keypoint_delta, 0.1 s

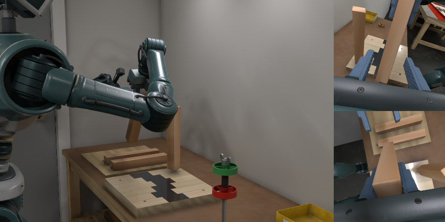R -87 267 1499, -22 87 43, 89 1 45, 34. L -138 305 1602, 50 30 -82, -85 -4 -53, 58. Base. Camera 549, 0 20 98, 100 0 0

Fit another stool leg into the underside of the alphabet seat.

R511504485546515487487514456 L490502503525511511513518528 B500500500
